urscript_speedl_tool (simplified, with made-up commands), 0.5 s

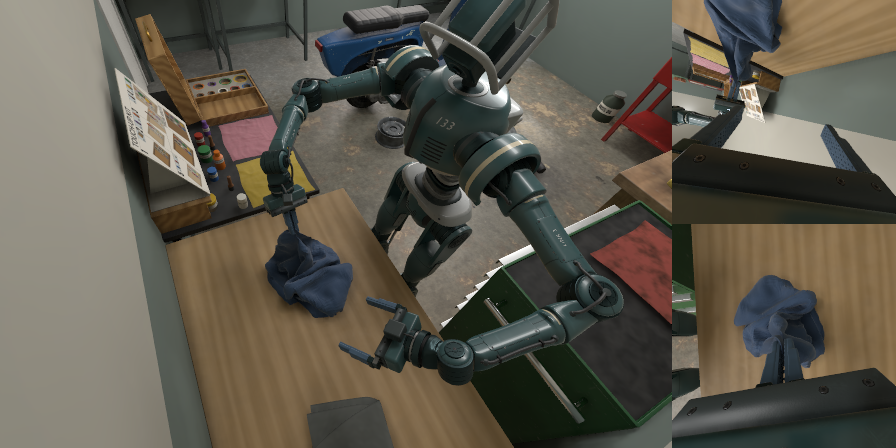R -71 805 568, 23 89 -39, -84 -1 -54, 4. L 98 711 256, -77 42 47, -52 1 -85, 110. Base. Camera 1818, 5 80 59, 100 -7 0

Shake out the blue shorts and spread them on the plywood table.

right: speedl(in_tool([0.140, -0.036, -0.154, -0.05, 0.05, 0.08]), a=5)
right: rq_move(240)
left: speedl(in_tool([0.000, 0.000, 0.000, 0.00, 0.00, 0.00]), a=5)
left: rq_move(0)
set_base([0.000, 0.000, 0.000])
